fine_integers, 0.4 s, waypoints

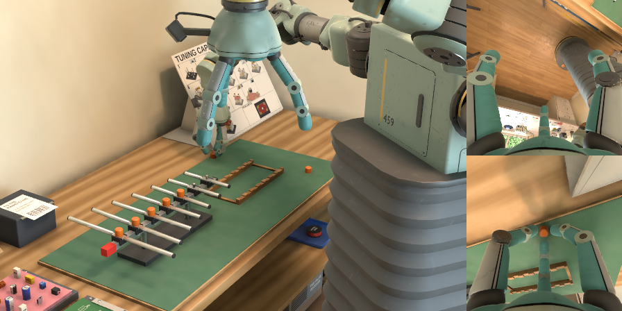R 184 -772 37, 0 0 -100, -97 25 0, 24, tips 0 -21 146, 17 10 147, -17 10 147. L 525 227 535, 0 0 -100, 0 -100 0, 142, tips 0 82 147, 71 -41 147, -71 -41 147. Base. Camera 911 1122 906, -35 -85 -40, -92 38 1
18444,-77163,3678,19235,-24822,7,2446,0,-2052,14639,1737,1001,14663,-1741,1008,14668,52505,22660,53480,-31410,-4,23,14210,0,8201,14657,7110,-4105,14653,-7109,-4104,14653,0,0,0

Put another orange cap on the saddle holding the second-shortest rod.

18433,-77238,2688,19201,-24799,15,2448,0,-2034,14662,1741,1014,14659,-1707,1010,14659,52530,22657,53466,-31412,-4,17,14210,0,8201,14656,7110,-4105,14652,-7109,-4104,14653,20,-2,2
